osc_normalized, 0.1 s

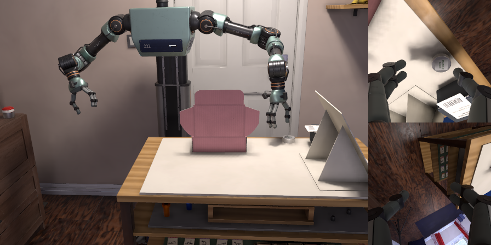R 441 -300 161, 26 41 -88, 0 91 42, 74, tips 0 -46 146, 12 45 147, -12 45 147. L 402 597 102, 11 10 -99, -75 66 -2, 85, tips 0 52 146, 12 -50 147, -12 -50 147. Base. Camera 1887 469 592, -93 -19 -32, -19 98 -3

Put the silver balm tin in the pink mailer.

[0.000, 0.000, 0.000, 0.000, 0.000, 0.000, -0.17, 0.000, 0.000, 0.000, 0.000, 0.000, 0.000, 0.000, 0.000, 0.000, -0.012, 0.075, -0.031, 0.000, 0.003, 0.027, -0.39, 0.000, 0.000, 0.000, 0.000, 0.000, 0.000, 0.000, 0.000, 0.000, 0.000, 0.000, 0.000]
